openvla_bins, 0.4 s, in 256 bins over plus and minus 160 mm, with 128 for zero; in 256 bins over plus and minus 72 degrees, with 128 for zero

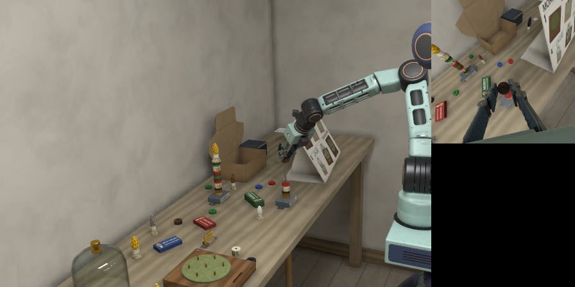R 280 46 1974, -22 58 78, 90 -20 40, 31. Base. Camera 891, -7 -95 -31

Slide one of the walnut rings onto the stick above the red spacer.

129 133 130 128 128 128 36 128 128 128
